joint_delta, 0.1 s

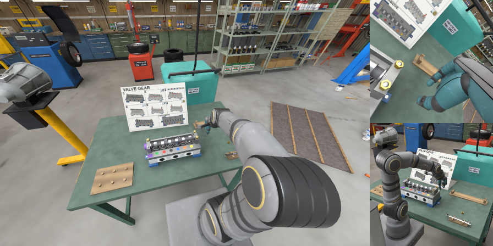R joints -4 -10 -19 128 -2 25 -2, 432 -90 154, -1 1 -100, 98 -22 -1, 13, tips 13 21 105, 13 58 106, 5 36 62. Torso joints 536. Base. Camera 18 139 652, 70 -18 -70, -24 -97 0

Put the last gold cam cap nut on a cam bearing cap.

R455595296471852501012499t500500500i500500500 B500500500
